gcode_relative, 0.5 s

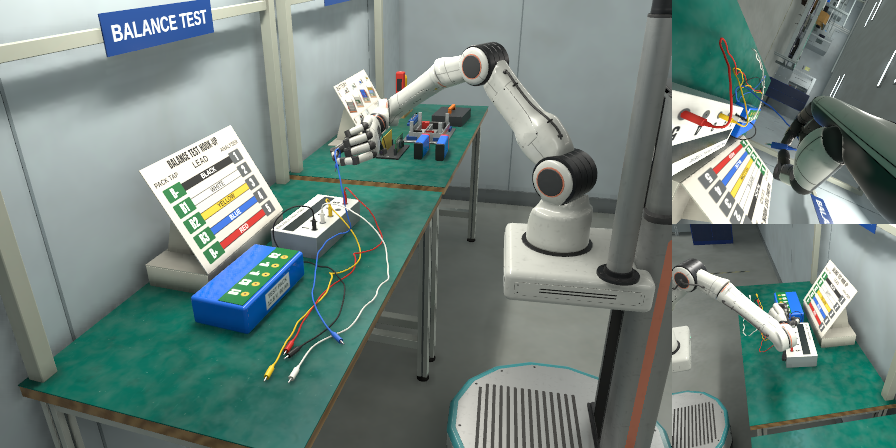R 681 -122 230, 78 58 -23, -60 80 1, 0, tips 23 52 154, 26 79 157, 9 64 88, -15 62 79, -31 60 72. Base. Camera 229 1411 756, 26 -87 -42, -96 -26 -5

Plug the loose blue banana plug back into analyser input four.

G91 G1 X-0.3 Y1.9 Z0.0
